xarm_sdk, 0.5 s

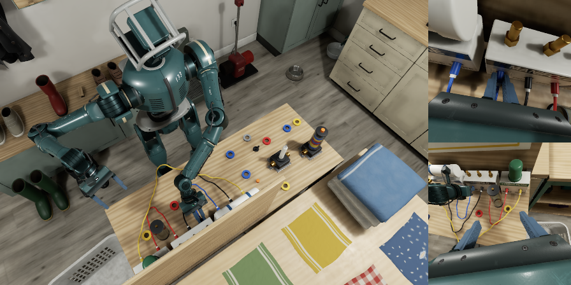R 365 -393 270, 61 20 -76, 32 -95 0, 84. L 577 -150 53, 63 -2 -78, -2 -100 0, 14. Base. Camera 863 -261 1264, -42 27 -87, 57 82 -1
right.set_servo_cartesian([364.6, -393.2, 269.7, 179.7, -40.2, 18.9])
right.set_gripper_position(651)
left.set_servo_cartesian([576.6, -149.6, 53.3, 179.7, -39.0, -1.2])
left.set_gripper_position(104)
base.move(0.0, 0.0, 0.0)

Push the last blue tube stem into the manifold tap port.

right.set_servo_cartesian([367.2, -393.5, 268.2, 179.8, -40.1, 18.9])
left.set_servo_cartesian([603.1, -135.3, 55.9, 179.9, -41.0, -0.9])
left.set_gripper_position(1)
base.move(-0.1, 0.0, 0.0)
